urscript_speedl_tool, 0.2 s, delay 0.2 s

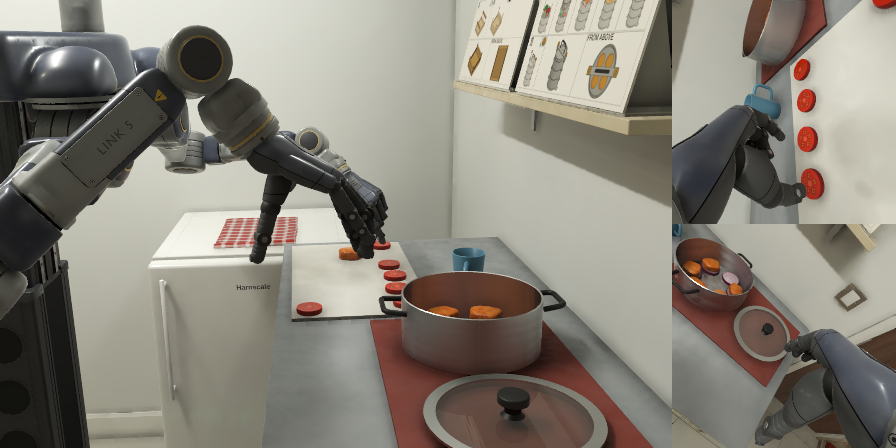R -35 219 739, 0 100 0, 98 0 22, 96, tips 15 -12 123, 21 106 124, 4 106 125, -13 107 122, -28 104 102. L 67 394 1423, 36 91 22, -53 0 85, 40, tips 15 -9 124, 15 -84 125, 6 -43 74, -10 -40 66, -22 -39 59. Base. Camera 490, -1 25 97, 100 2 0

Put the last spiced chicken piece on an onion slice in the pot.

speedl(in_tool([0.002, 0.001, 0.000, 0.00, 0.00, 0.00]), a=5) # right
rq_move(0) # right
set_thumb([0.000, 0.000, 0.000]) # right
set_index([0.000, 0.000, 0.000]) # right
set_middle([0.000, 0.000, 0.000]) # right
set_ring([0.000, 0.000, 0.000]) # right
set_little([0.000, 0.000, 0.000]) # right
speedl(in_tool([-0.009, 0.222, 0.047, 0.09, -0.01, 0.25]), a=5) # left
rq_move(147) # left
set_thumb([0.000, 0.000, 0.000]) # left
set_index([0.000, 0.000, 0.000]) # left
set_middle([0.000, 0.000, 0.000]) # left
set_ring([0.000, 0.000, 0.000]) # left
set_little([0.000, 0.000, 0.000]) # left
set_base([0.000, 0.000, 0.00])
